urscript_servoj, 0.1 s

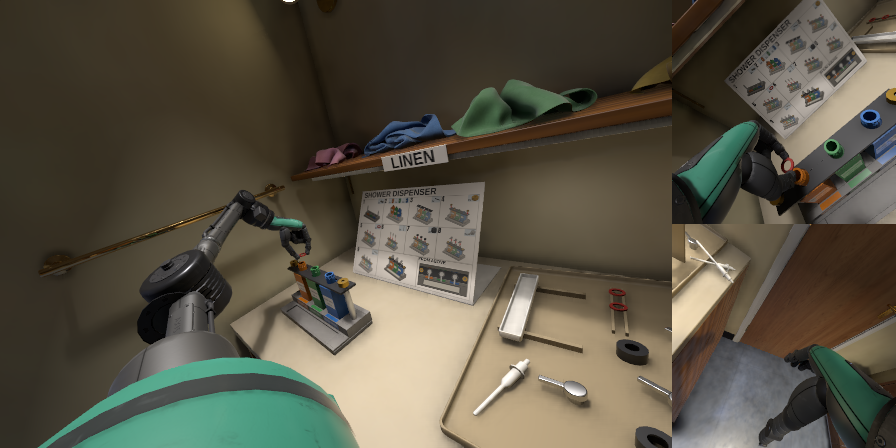R joints 37 54 -10 144 47 -101 47, 448 -217 93, 0 0 -100, 100 1 0, 96, tips 15 -12 123, 21 106 124, 4 106 125, -13 107 122, -28 104 102. L joints 75 102 -47 38 116 -81 -55, 300 807 179, 3 0 -100, -99 -12 -3, 8, tips 15 -30 124, 15 -63 125, 6 -44 63, -10 -42 56, -22 -41 51. Torso joints 123. Base. Head 67 9. Camera 176 86 439, 32 91 -27, 88 -39 -27
servoj([0.6432, 0.9511, -0.1721, 2.5088, 0.8213, -1.7630, 0.8119]) # right
rq_move(0) # right
set_thumb([0.015, -0.012, 0.123]) # right
set_index([0.021, 0.106, 0.124]) # right
set_middle([0.004, 0.106, 0.125]) # right
set_ring([-0.013, 0.107, 0.122]) # right
set_little([-0.028, 0.104, 0.102]) # right
servoj([1.3171, 1.7857, -0.8126, 0.6550, 2.0257, -1.4078, -0.9637]) # left
rq_move(233) # left
set_thumb([0.015, -0.030, 0.124]) # left
set_index([0.015, -0.063, 0.125]) # left
set_middle([0.006, -0.044, 0.063]) # left
set_ring([-0.010, -0.042, 0.056]) # left
set_little([-0.022, -0.041, 0.051]) # left
set_torso([0.123])
set_base([0.000, 0.000, 0.0000])
set_head([1.1689, 0.1657])

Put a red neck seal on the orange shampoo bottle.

servoj([0.6445, 0.9508, -0.1735, 2.5078, 0.8210, -1.7633, 0.8116]) # right
servoj([1.3117, 1.7808, -0.8036, 0.6343, 2.0170, -1.4163, -0.9779]) # left
rq_move(255) # left
set_thumb([0.015, -0.037, 0.122]) # left
set_index([0.016, -0.056, 0.124]) # left
set_ring([-0.011, -0.042, 0.057]) # left
set_little([-0.021, -0.041, 0.052]) # left
set_head([1.1678, 0.1663])
